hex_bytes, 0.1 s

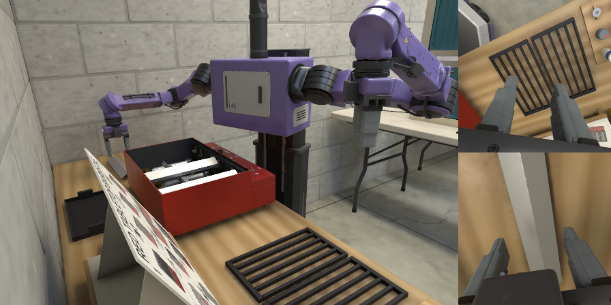R -491 419 1248, 0 100 0, -84 0 -54, 66. L 269 190 604, -1 100 0, -8 0 -100, 40. Base. Camera 505, -1 33 94, 100 4 0

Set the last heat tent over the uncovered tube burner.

7EE8068C98008008004CE800800800800800800930800800800
